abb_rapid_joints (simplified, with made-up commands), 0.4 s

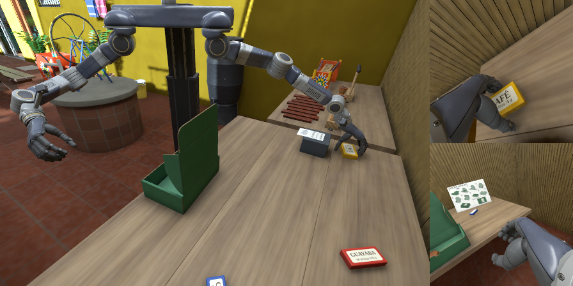R joints 71 59 -84 77 114 -54 -11, 534 -232 951, -8 75 -65, 98 18 9, 42, tips 15 19 124, 21 75 125, 4 75 125, -12 76 122, -28 78 109. L joints 97 72 -111 26 94 -28 11, 173 849 796, 0 0 -100, -23 -97 0, 87, tips 15 4 124, 21 -97 126, 5 -98 125, -13 -98 122, -27 -98 106. Torso joints 599. Base. Camera 1038 309 1334, -84 -9 -53, -11 99 1
T_ROB_R: MoveAbsJ [71.4,58.7,-83.6,77.1,114.1,-53.9,-11.4], v10, fine, tool0;
T_ROB_R: g_MoveTo 41.7;
T_ROB_R: Set_thumb [14.9,18.6,124.4];
T_ROB_R: Set_index [20.7,75.4,125.5];
T_ROB_R: Set_middle [4.2,75.2,125.3];
T_ROB_R: Set_ring [-12.3,75.7,121.8];
T_ROB_R: Set_little [-27.7,77.8,109.0];
T_ROB_L: MoveAbsJ [97.5,72.1,-111.0,25.8,93.6,-28.1,11.0], v10, fine, tool0;
T_ROB_L: g_MoveTo 87.0;
T_ROB_L: Set_thumb [14.8,4.5,124.3];
T_ROB_L: Set_index [21.0,-97.4,125.6];
T_ROB_L: Set_middle [4.5,-97.7,125.3];
T_ROB_L: Set_ring [-12.5,-98.1,121.8];
T_ROB_L: Set_little [-27.5,-97.5,105.9];
Set_torso [599.0];
Set_base [0.0,0.0,0.0];

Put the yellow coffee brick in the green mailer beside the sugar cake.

T_ROB_R: g_MoveTo 41.5;
T_ROB_R: Set_thumb [14.6,18.5,124.7];
T_ROB_R: Set_index [20.7,75.9,125.4];
T_ROB_R: Set_middle [4.3,75.3,125.2];
T_ROB_R: Set_ring [-12.3,76.1,121.8];
T_ROB_R: Set_little [-27.2,78.0,109.7];
T_ROB_L: g_MoveTo 71.3;
T_ROB_L: Set_thumb [15.0,-4.5,124.4];
T_ROB_L: Set_index [21.0,-89.9,125.6];
T_ROB_L: Set_middle [3.7,-88.9,125.3];
T_ROB_L: Set_ring [-12.5,-91.0,121.8];
T_ROB_L: Set_little [-27.0,-85.6,109.3];
Set_base [0.0,0.1,0.0];
